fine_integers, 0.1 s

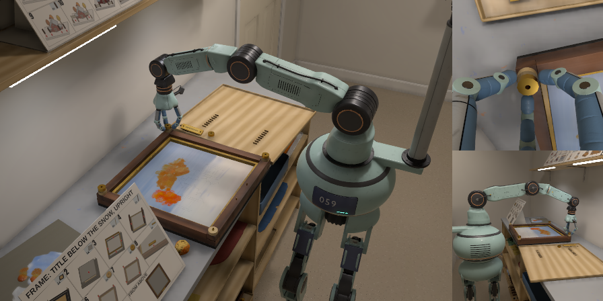R -53 -698 81, 0 2 -100, 70 72 2, 32, tips 0 -24 146, 21 12 146, -21 12 146. Base. Camera 1312 150 1110, -74 -32 -59, -41 91 1
-5280,-69826,8086,-11799,-29058,-289,3173,0,-2386,14646,2089,1164,14646,-2072,1174,14608,0,0,0

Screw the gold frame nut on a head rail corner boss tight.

-5263,-69815,8097,-6235,-30739,-280,3164,0,-2411,14654,2112,1097,14638,-2064,1165,14603,15,-3,0
